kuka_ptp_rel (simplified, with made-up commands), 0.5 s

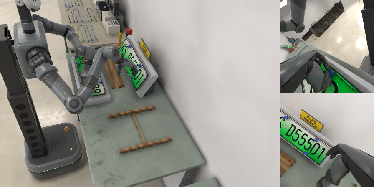R joints 25 56 -11 126 50 -90 44, 560 -250 266, 1 9 -100, 100 1 1, 80, tips 17 -2 124, 28 95 125, 6 95 125, -17 95 121. L joints 45 39 -65 127 77 -65 -30, 322 -81 86, -2 -4 -100, 43 90 -4, 0, tips 17 -35 107, 25 -54 108, 6 -44 74, -13 -41 66. Torso joints 721. Base. Camera 129 -1348 1209, 33 65 -69, 92 -37 9

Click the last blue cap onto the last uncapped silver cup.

R: PTP_REL {A1 0.00, A2 -0.02, A3 0.01, A4 -0.34, A5 0.07, A6 0.19, A7 -0.23}
R: GRIP(79.9)
L: PTP_REL {A1 -1.15, A2 -0.85, A3 -1.81, A4 -2.01, A5 -1.65, A6 1.34, A7 -1.50}
L: SET_thumb({thumb_x -1.4, thumb_y -0.8, thumb_z 1.3})
L: SET_index({index_x -0.2, index_y -3.1, index_z 1.5})
L: SET_middle({middle_x 0.0, middle_y 0.2, middle_z 1.2})
L: SET_ring({ring_x 0.1, ring_y -0.2, ring_z 1.1})
